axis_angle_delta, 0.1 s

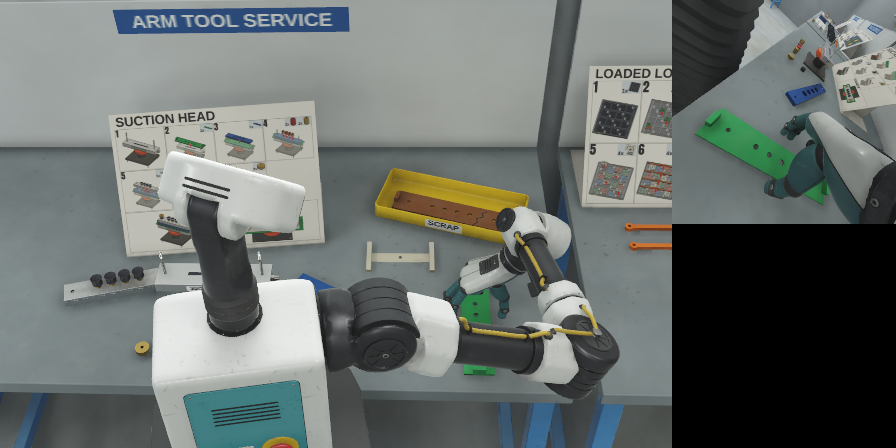R 340 -424 33, 0 1 -100, 19 98 1, 75, tips 15 2 124, 24 91 126, 7 91 126, -10 40 66, -22 39 59. Base. Camera -733 -81 1379, 71 -6 -70, -13 -99 -5

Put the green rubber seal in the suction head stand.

position: 0.2 -0.1 -0.4; gripper: 7.2; thumb: 0.0 0.3 0.0; index: 0.0 -0.2 0.0; middle: 0.0 -0.3 0.0; ring: 0.0 0.0 0.0; little: 0.0 0.0 0.0
base: 0.0 0.0 0.0
